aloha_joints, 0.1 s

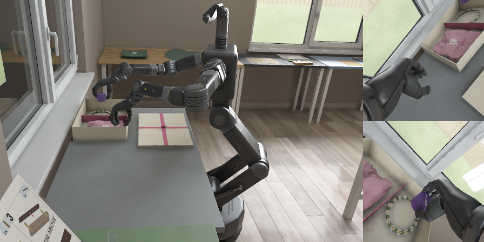R joints 66 10 -59 59 39 -47 17, 695 -12 142, 25 6 -97, 86 44 25, 52, tips 15 15 125, 21 80 125, 4 82 125, -12 76 122, -27 79 110. L joints 67 84 -74 118 61 -52 38, 440 370 166, 2 0 -100, -100 9 -2, 31, tips 15 -24 124, 21 -70 126, 4 -70 126, -13 -70 121, -27 -72 109. Torso joints 296. Base. Camera -11 1705 812, 11 -91 -41, -99 -14 5
[1.177, 1.458, -1.293, 2.058, 1.066, -0.900, 0.665, 0.33, 0.015, -0.024, 0.124, 0.021, -0.070, 0.126, 0.004, -0.070, 0.126, -0.013, -0.070, 0.121, -0.027, -0.072, 0.109, 1.158, 0.182, -1.035, 1.027, 0.672, -0.822, 0.300, 0.54, 0.015, 0.015, 0.125, 0.021, 0.080, 0.125, 0.004, 0.082, 0.125, -0.012, 0.076, 0.122, -0.027, 0.079, 0.110, 0.296, 0.000, 0.000, 0.000]

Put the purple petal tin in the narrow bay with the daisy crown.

[1.165, 1.524, -1.294, 2.040, 1.157, -0.849, 0.542, 0.33, 0.015, -0.024, 0.124, 0.021, -0.070, 0.126, 0.004, -0.070, 0.126, -0.013, -0.070, 0.121, -0.027, -0.072, 0.109, 1.134, 0.160, -1.039, 0.965, 0.664, -0.760, 0.280, 0.38, 0.015, 0.025, 0.124, 0.020, 0.073, 0.125, 0.004, 0.081, 0.125, -0.012, 0.076, 0.122, -0.027, 0.078, 0.110, 0.296, 0.000, 0.000, 0.000]
